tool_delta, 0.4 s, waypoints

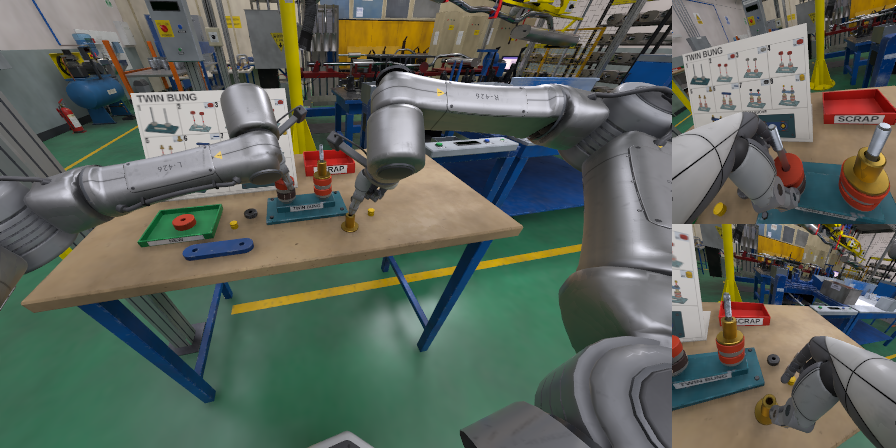R 50 292 443, -33 93 18, 47 0 88, 21, tips 14 24 134, 17 77 135, 6 46 78, -11 44 69. L -136 275 524, 28 93 24, 64 0 -77, 31, tips 13 -17 134, 16 -81 136, 7 -47 80, -11 -44 71. Base. Camera 371, 0 63 78, 100 0 0

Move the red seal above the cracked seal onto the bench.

R503500493500500500499t500500500i500500500m500501501r500499502 L500500500500500500483t501495500i500506499m500500499r500500500 B500501500
